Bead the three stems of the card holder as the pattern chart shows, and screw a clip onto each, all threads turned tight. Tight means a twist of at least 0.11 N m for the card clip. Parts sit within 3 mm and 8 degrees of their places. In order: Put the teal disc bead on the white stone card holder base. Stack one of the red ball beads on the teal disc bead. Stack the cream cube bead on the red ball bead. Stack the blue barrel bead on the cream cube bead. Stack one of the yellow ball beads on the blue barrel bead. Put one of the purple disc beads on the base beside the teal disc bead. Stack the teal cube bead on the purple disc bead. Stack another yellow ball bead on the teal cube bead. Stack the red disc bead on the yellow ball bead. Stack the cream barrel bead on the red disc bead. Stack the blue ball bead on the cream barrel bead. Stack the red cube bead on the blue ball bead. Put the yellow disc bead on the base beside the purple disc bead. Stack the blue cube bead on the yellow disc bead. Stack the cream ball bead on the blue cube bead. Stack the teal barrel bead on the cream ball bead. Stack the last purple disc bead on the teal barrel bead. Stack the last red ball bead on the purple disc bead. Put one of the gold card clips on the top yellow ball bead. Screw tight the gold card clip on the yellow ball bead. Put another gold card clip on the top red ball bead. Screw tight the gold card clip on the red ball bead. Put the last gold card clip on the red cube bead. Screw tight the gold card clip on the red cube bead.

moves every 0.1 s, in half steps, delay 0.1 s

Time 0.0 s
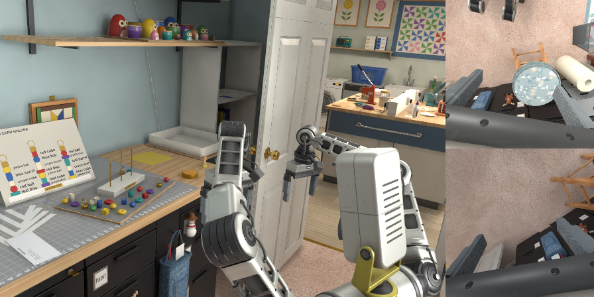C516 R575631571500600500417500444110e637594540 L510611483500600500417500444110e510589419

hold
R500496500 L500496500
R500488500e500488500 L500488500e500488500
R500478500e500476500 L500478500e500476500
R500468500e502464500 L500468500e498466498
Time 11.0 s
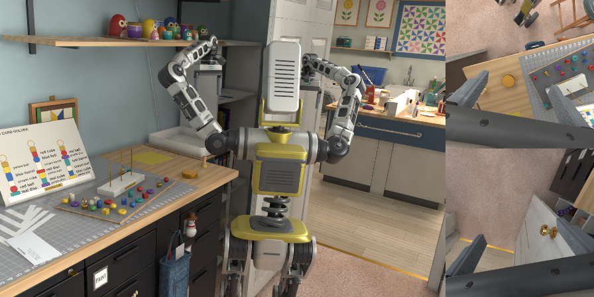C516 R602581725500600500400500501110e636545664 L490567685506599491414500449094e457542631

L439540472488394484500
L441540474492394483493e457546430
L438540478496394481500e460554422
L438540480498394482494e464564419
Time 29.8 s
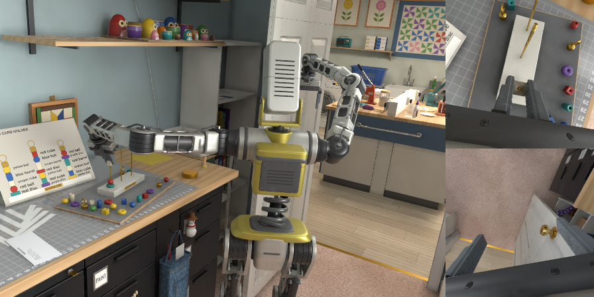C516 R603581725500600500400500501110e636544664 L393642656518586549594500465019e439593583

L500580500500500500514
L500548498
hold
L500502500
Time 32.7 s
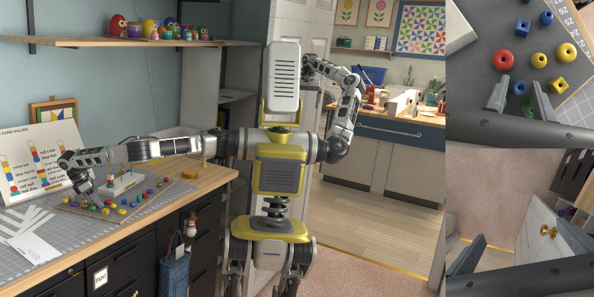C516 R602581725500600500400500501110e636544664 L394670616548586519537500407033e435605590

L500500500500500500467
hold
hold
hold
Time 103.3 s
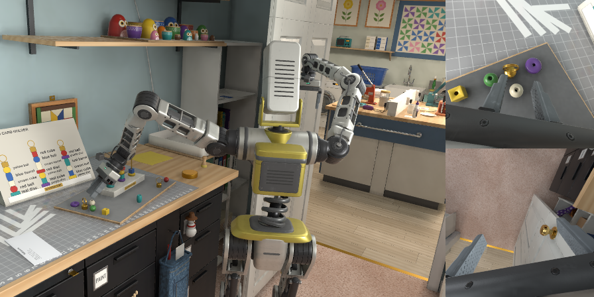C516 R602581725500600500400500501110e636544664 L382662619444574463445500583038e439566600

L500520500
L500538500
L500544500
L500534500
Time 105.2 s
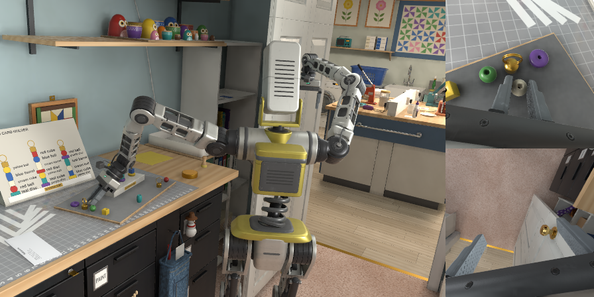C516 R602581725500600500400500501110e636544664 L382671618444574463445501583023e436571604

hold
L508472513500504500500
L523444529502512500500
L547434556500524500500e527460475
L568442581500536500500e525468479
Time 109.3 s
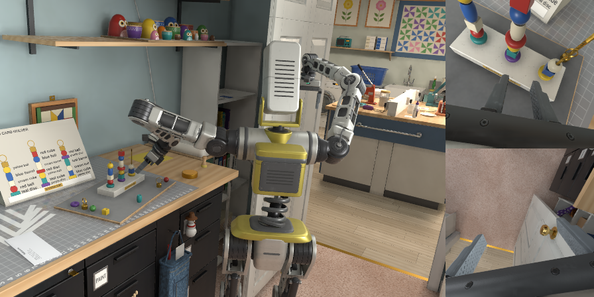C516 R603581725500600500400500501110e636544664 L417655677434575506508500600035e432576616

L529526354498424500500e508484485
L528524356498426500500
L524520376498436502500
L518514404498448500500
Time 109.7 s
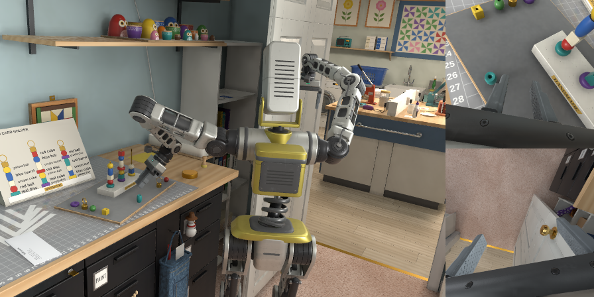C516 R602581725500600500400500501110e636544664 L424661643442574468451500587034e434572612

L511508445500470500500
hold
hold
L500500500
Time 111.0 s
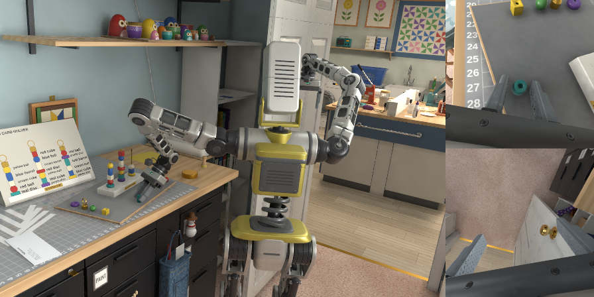C516 R602581725500600500400500501110e636544664 L426670634448574457436500577034e433575614

hold
hold
hold
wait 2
L496472512500506500500
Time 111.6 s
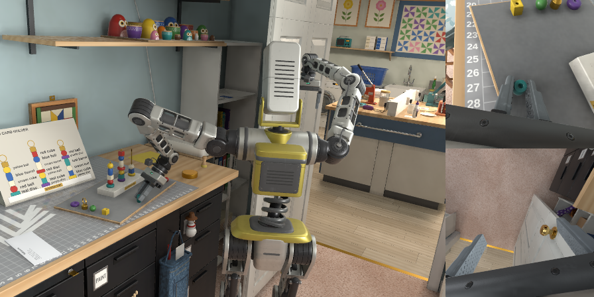C516 R602581725500600500400500501110e636544664 L426670634448574457436500577019e433575614

L492444527500514500500
L482430560500532500500
L470432591498548500500
L466432607498558500500e505488489
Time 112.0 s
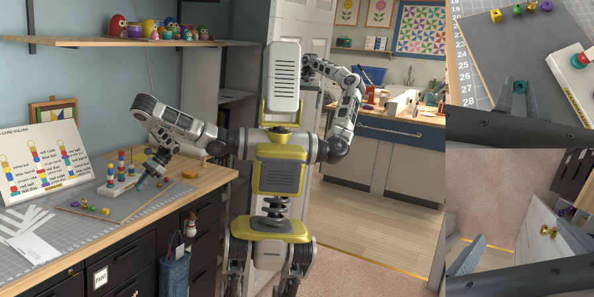C516 R603581725500600500400500501110e636544664 L423659643442574467450500587019e435570612

L468432611500560500500
L470432611502560500500
L470432611502560500500
L470432611500560500500
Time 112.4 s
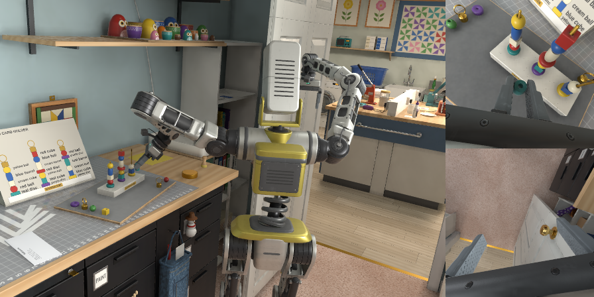C516 R602581725500600500400500501110e636544664 L417646663434575490486500599019e436568610

L472434607500558500500
L478444590502548500500
L485458571502538500500
L491476539502522500500
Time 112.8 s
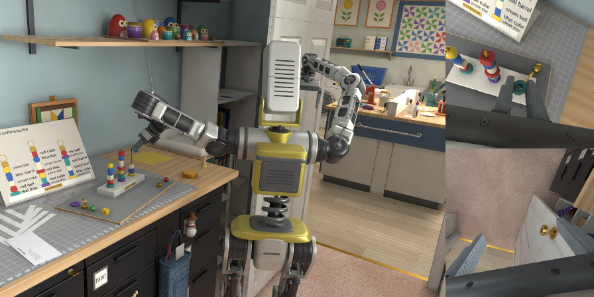C516 R602581725500600500400500501110e636544664 L411631687436574519529500596019e437567609

hold
hold
hold
L481504508
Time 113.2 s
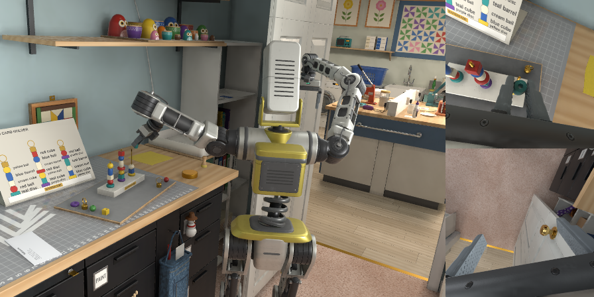C516 R602581725500600500400500501110e636544664 L411629690437574524535500594019e437567609

L464508514
L470516512498500500500
L487524504
L498546502
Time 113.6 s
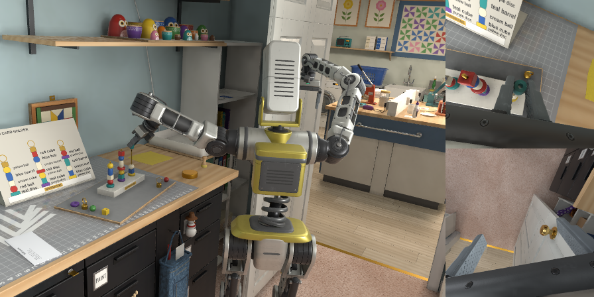C516 R602581725500600500400500501110e636544664 L405632692437575523535500594019e436569611

L500568500
L500582500
L500576498500500500515
L502546500
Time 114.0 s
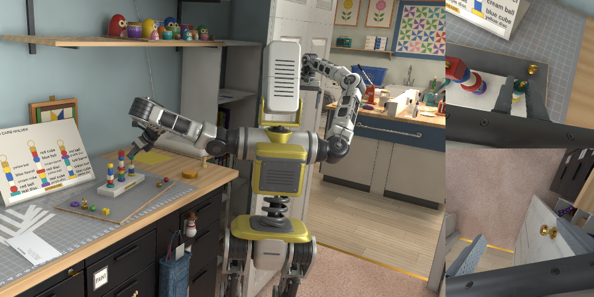C516 R602581725500600500400500501110e636544664 L405646692437575523535501594019e433573614

L500516500
hold
hold
hold
L528490483
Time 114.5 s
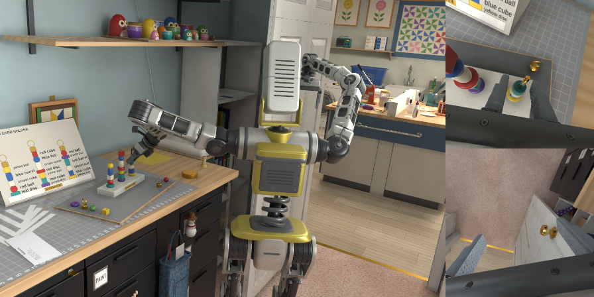C516 R602581725500600500400500501110e636544664 L405650692437574523535500594034e432576616

L549484462
L536494424500498500500e526450455
L508510392500496500513e538440440
L483522377500494500500e545442435
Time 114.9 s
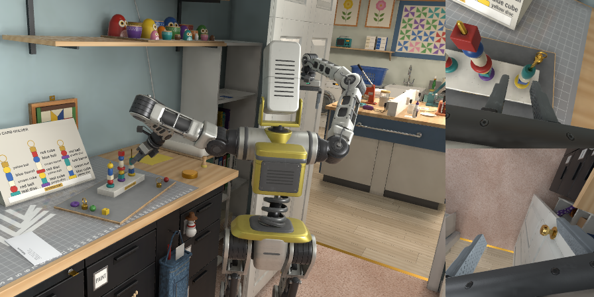C516 R603581725500600500400500501110e636544664 L412648684437574523534500594034e435570611

L472526375e546452439
L466528375500496500500e542466439
L461528376500496500500e538480440
L448526383500494498500e533490448
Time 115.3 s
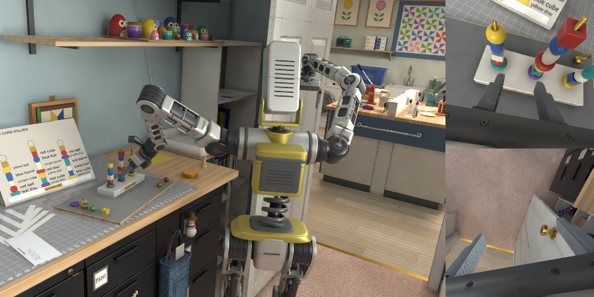C516 R603581725500600500400500501110e636544664 L406653658436574521532500595047e444560597

L431524390498494500500e524502457
L415520405498496500500e510510469
L404518415498496500500e498516484
L395516424500494500500
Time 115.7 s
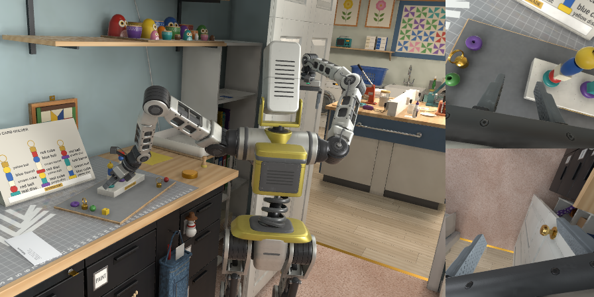C516 R603581725500600500400500501110e636544664 L393659635436574519528500596047e449560588

L394514432
L409510442500496500500
L431506455
L463504477
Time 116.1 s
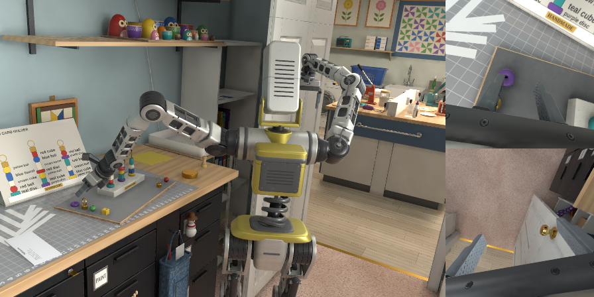C516 R602581725500600500400500501110e636544664 L373661621436574518526500597047e446565588

L487500494
hold
L500498500
L500504500
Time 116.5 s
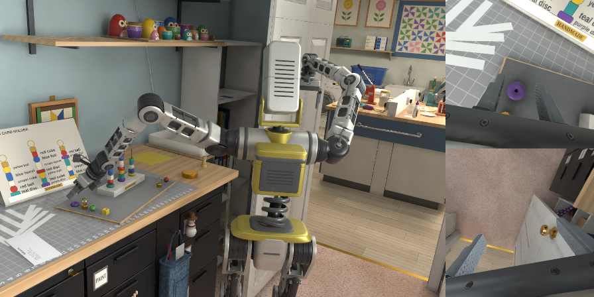C516 R602581725500600500400500501110e636544664 L366662617435574517525500597047e444566589

L500522500
L498540502
L498544502
L500536502
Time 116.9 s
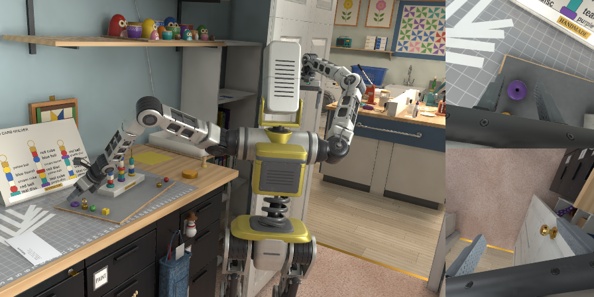C516 R603581725500600500400500501110e636544664 L366666617435574517525500597047e443570588

L502520500
hold
hold
L500500500498500500460
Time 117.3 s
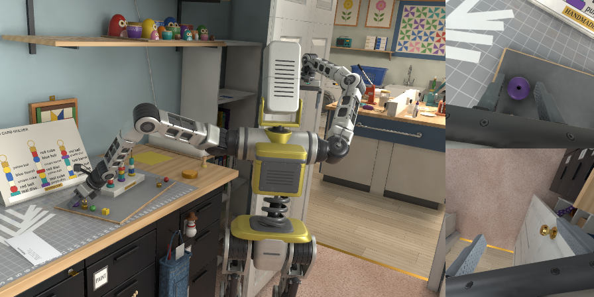C516 R602581725500600500400500501110e636544664 L366671617435574517525500597047e441574587

L500500500498500500460
L500500500500500500460
L500500500500500500490
L500500500500500500490
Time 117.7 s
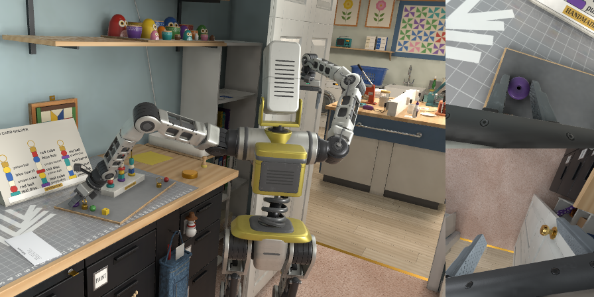C516 R602581725500600500400500501110e636544664 L366671617435575516525500597032e441574587

L500500502500500500490
hold
hold
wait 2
L513474510
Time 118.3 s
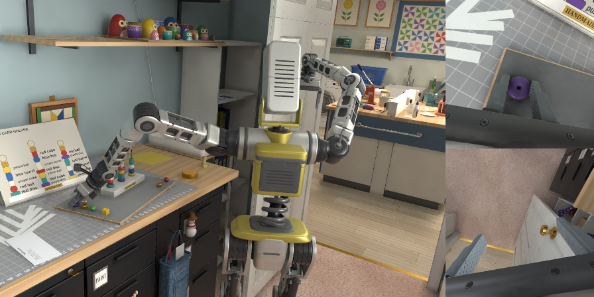C516 R602581725500600500400500501110e636544664 L366671617435575516525501597032e441574587

L529448524
L559442546500502500500
L584454567500504500500e530448502
L595460577500504500500
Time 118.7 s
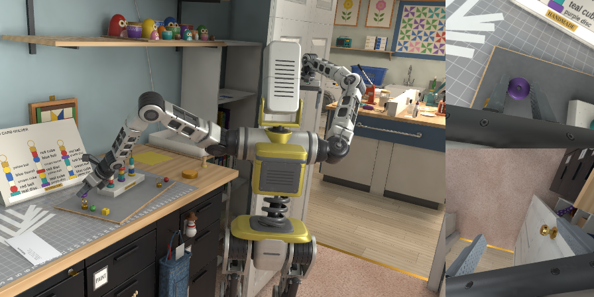C516 R603581725500600500400500501110e636544664 L375662625435574517526501597032e445565589

L597460579500504500500
L594458583502504500500
L590456588502504500500
L577454594500506500500
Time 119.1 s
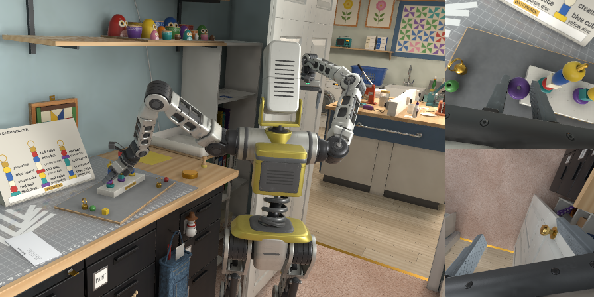C516 R602581725500600500400500501110e636544664 L395653642436574519528500596032e450555592

L563452603e504470551
L544450612500504498500e494486548
L531450619500506498500e474516529
L521448620502506500500e462534527
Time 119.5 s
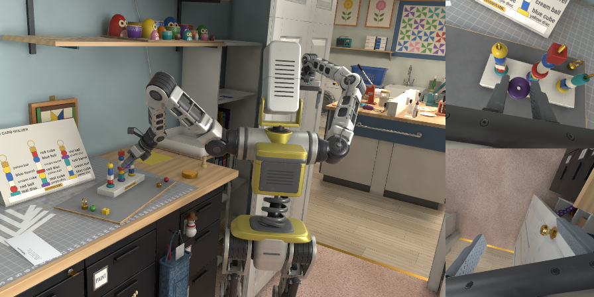C516 R603581725500600500400500501110e636544664 L407644661436574520531501595032e451549602

L517448617502504500500e462530542
L513454601502504500500
L512466578
L507480543
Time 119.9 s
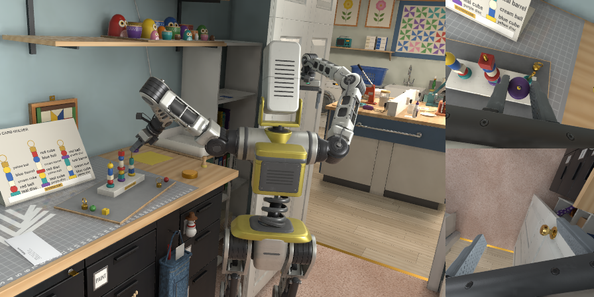C516 R602581725500600500400500501110e636544664 L411633686437574522534501594032e444555610

hold
hold
hold
L483502508
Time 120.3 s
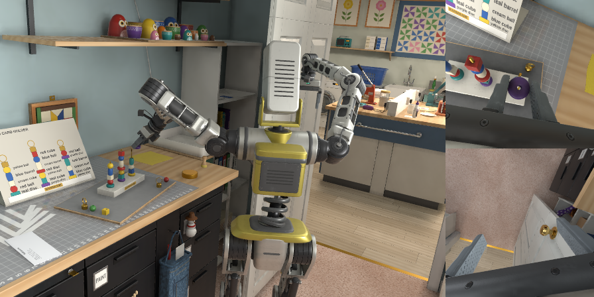C516 R602581725500600500400500501110e636544664 L412631690437574523534500594032e443556614

L466504514
L466510512
L479516507
L490524503
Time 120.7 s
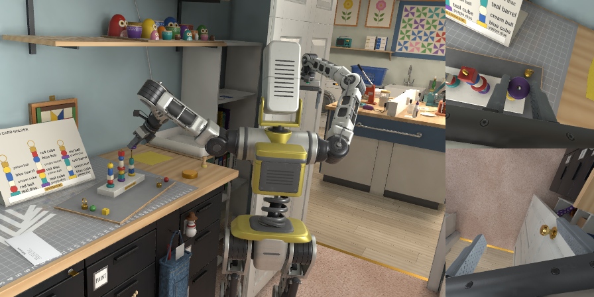C516 R602581725500600500400500501110e636544664 L406632692437574523534500594032e441558615

L496534501
L500548500
L502554500500502500515
L500536500
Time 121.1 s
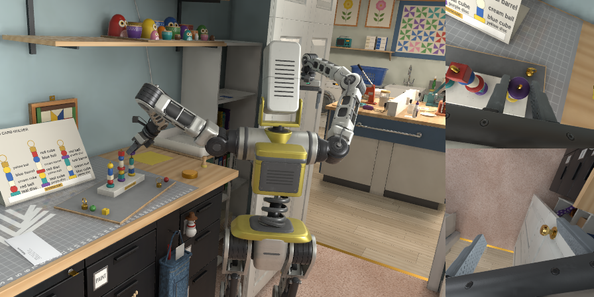C516 R602581725500600500400500501110e636544664 L405641692437574523534500594032e439561617

hold
hold
L502500500
hold
L500500500
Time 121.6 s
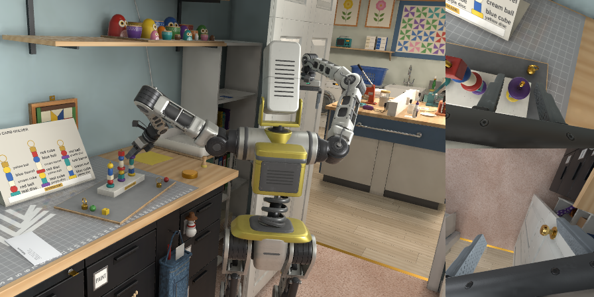C516 R602581725500600500400500501110e636544664 L405644692437574524535500594047e437564619

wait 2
L534494490
L569492485
L598514492
L606544505498500500491
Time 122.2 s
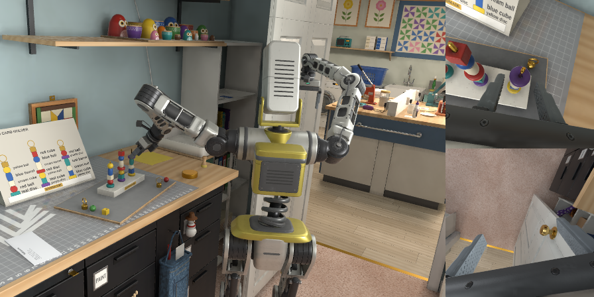C516 R602581725500600500400500501110e636544664 L412643690437574524535500594047e438562618

L589554513
L565546514
L553540513
L551538513
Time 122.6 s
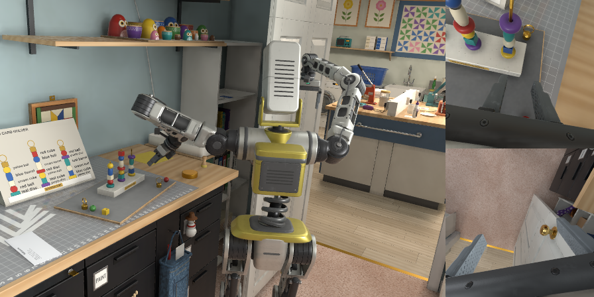C516 R602581725500600500400500501110e636544664 L429651692437574523535501594038e433574626

L543534510e487574527
L533528506e501522536
L531522508502500500500e514478552
L533522508e519468559
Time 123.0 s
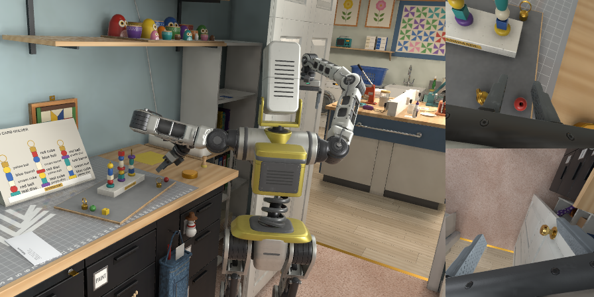C516 R602581725500600500400500501110e636544664 L440659694437574523535501594038e430588633

L526520505e516480546
L512510504e509494521
hold
L500500500
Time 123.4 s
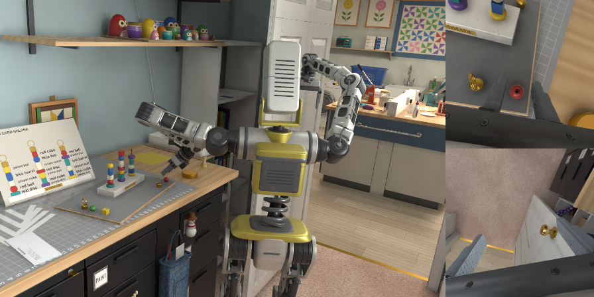C516 R603581725500600500400500501110e636544664 L445662695437574523535500594038e433583643

hold
L500512500
L502532500
L502540500
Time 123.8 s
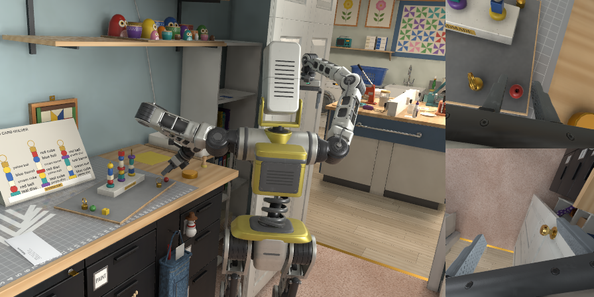C516 R602580725500600500400500501110e636544664 L445663695437574523535500594038e433583643

L500538500
L500526500
hold
hold
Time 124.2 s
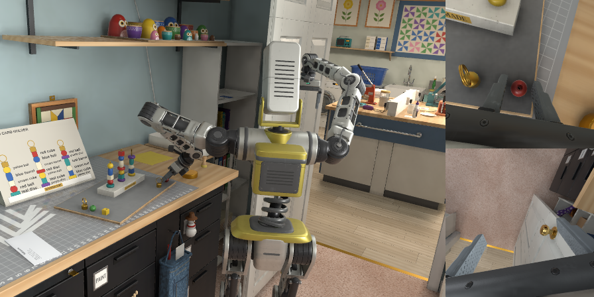C516 R602581725500600500400500501110e636544664 L445671695437574523535500594038e435584648

L500498500500500500462
L500500498
hold
hold
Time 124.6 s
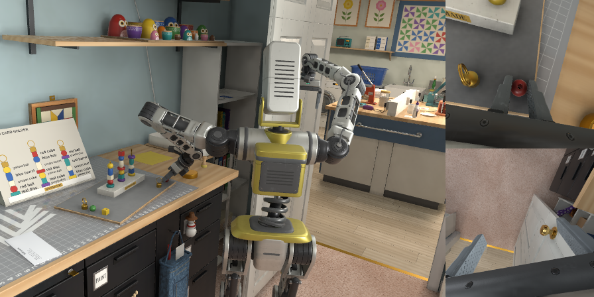C516 R602581725500600500400500501110e636544664 L445671695437574523535500594024e435584649

hold
hold
L492470499
L484444498
L482450498e476520436
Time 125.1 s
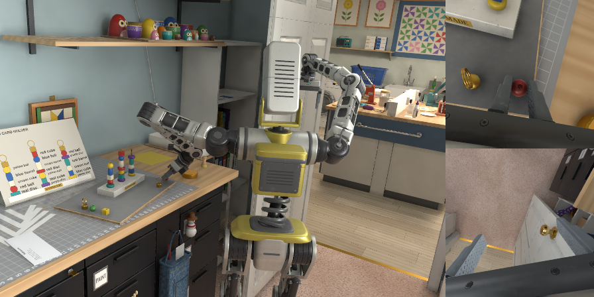C516 R602581725500600500400500501110e636544664 L444667695437574523535500594024e435584646

L480468495e479534445
L478476497e482536449
L478476495e486546450
L482478498500500500500e491550459
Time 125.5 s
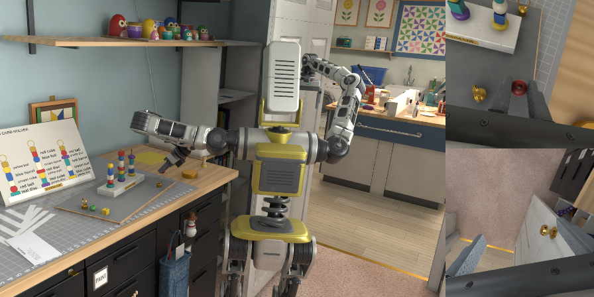C516 R602581725500600500400500501110e636544664 L440660695437574523535500594024e430590634

L486480500e497508477
L482478498
L476474495
L459456493
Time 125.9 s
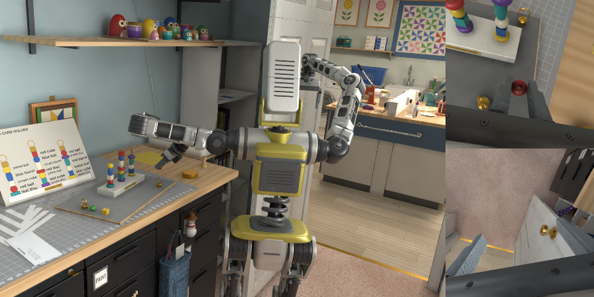C516 R602581725500600500400500501110e636544664 L436655694437574523535500594024e429591628

L433430487
L415414485
L411414485
L423428486
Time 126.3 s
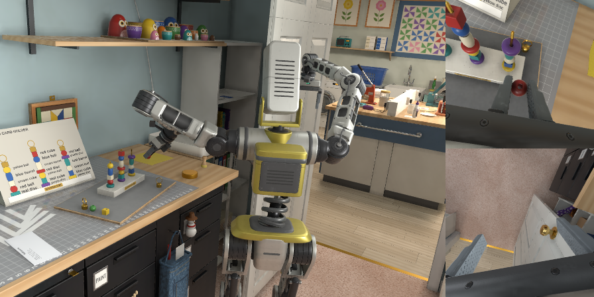C516 R603581725500600500400500501110e636544664 L422640692437574523535500594024e435568620

L441446490
L466468496
L488488498
L498498500
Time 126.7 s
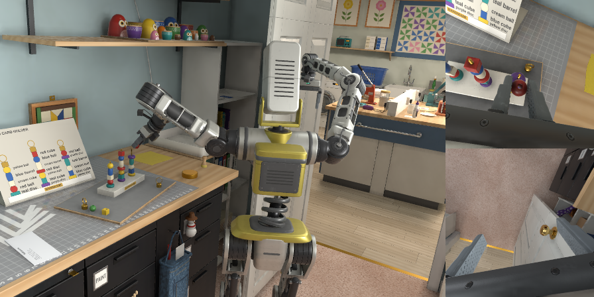C516 R602581725500600500400500501110e636544664 L411630690438575523535500594024e441560612

hold
hold
L483502506
L464504514
L466514514
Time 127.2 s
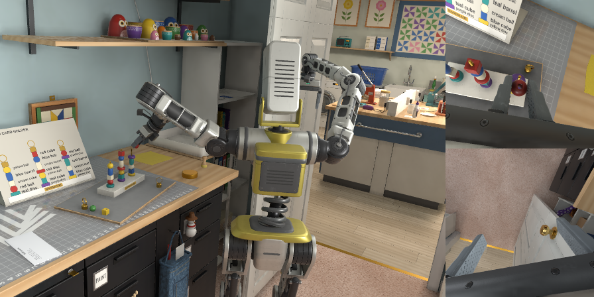C516 R603581725500600500400500501110e636544664 L410630690437574523535500594024e440560612

L483522508
L496536501
L500548500500500500514
L502540500
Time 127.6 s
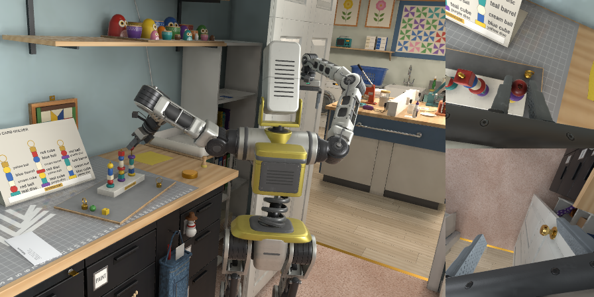C516 R602581725500600500400500501110e636544664 L405635692437574523535500594024e438563614

L500518500
hold
hold
L500500500
